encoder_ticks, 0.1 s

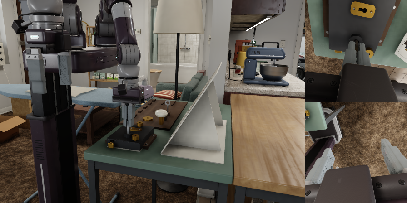R joints 66 12 21 117 1 31 -67, 189 -478 248, 1 1 -100, 0 -100 -1, 94. L joints -61 71 -5 79 1 35 144, 301 -244 81, -1 0 -100, 100 -10 -1, 7. Torso joints 872. Base. Camera 532 -983 352, -19 95 -25, 98 20 1
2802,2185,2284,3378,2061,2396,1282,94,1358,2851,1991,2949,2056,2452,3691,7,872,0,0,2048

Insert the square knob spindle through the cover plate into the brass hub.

2802,2185,2284,3378,2061,2396,1282,94,1358,2859,1992,2942,2056,2447,3691,0,872,0,0,2048
